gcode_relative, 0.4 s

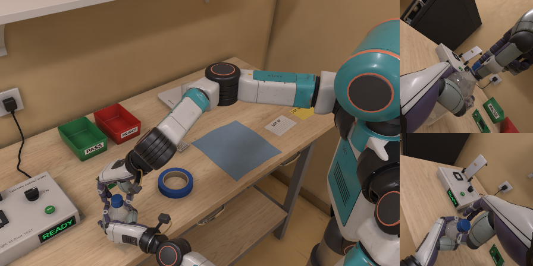R 619 24 150, 0 1 -100, 96 -27 0, 40, tips 14 21 122, 23 78 123, 6 74 123, -9 31 77, -18 32 69. L 641 -10 86, 44 -90 -2, -90 -44 -1, 10, tips 16 -30 119, 20 -62 121, 5 -48 120, -13 -55 118, -28 -90 104. Camera 418 619 866, 0 -78 -63, -100 -5 6

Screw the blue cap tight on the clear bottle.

T1 G91 G1 X0.3 Y4.2 Z-1.4 A0.0 B0.0 C0.0 S38.7
T1 M100 (index) -0.8 -1.2 0.1
T2 G91 G1 X-1.3 Y2.1 Z0.8 A0.0 B0.0 C0.0 S0.0
